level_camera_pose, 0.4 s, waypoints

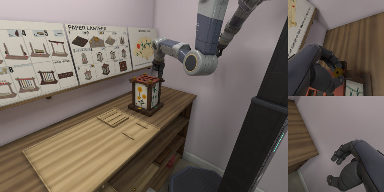R 458 170 947, 0 100 0, 3 0 100, 34, tips 15 23 125, 24 71 126, 6 71 125, -10 40 67, -21 39 60. L 114 267 910, 0 100 0, -10 0 -99, 16, tips 17 -31 124, 24 -61 125, 6 -62 124, -9 -40 61, -21 -40 55. Base. Camera 498, 1 41 91, 100 -3 0
R614543487500600500503500600034t500500500i500500500m500500500r500500500l500500500 L528567478500600500490500401016t500500500i500500500m500500500r500500500l500500500 B500500500

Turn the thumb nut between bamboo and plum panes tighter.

R614543487500600500504500600034l500500499 L528567478500600500437500422000t499470488i497517494m499513494r500500496l500499497
